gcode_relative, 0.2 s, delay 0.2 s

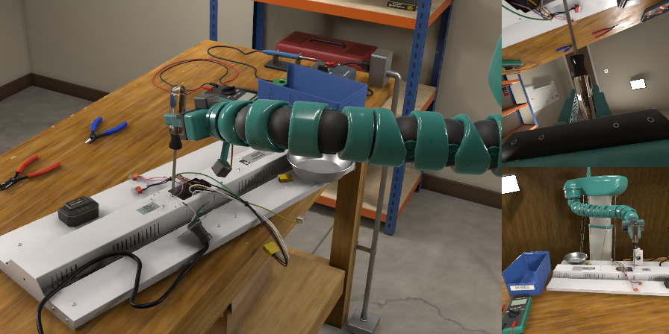R 560 586 226, 86 42 -29, -43 90 5, 25. Camera -632 850 808, 82 -29 -49, -31 -95 3

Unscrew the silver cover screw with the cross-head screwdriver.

G91 G1 X0.2 Y-0.8 Z-2.4 A0.2 B-0.2 C0.0 S0.4
